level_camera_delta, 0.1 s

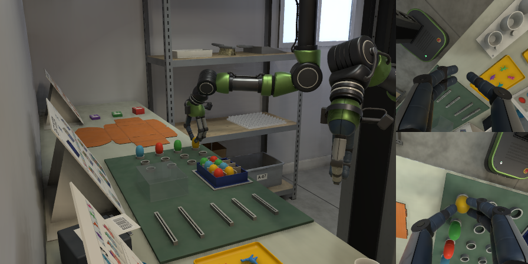R -18 409 1361, 0 100 0, 70 0 -72, 16, tips 0 -17 145, 12 16 146, -12 16 146. L 279 285 680, 0 100 0, -45 0 -89, 16, tips 0 17 146, 12 -16 146, -12 -16 146. Base. Camera 1266, 0 27 96, 100 2 0

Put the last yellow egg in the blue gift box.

R500484500500499500485t500507498i500494498m500493498 L500500500500500500499t500500500i500500500m500500500 B500500500
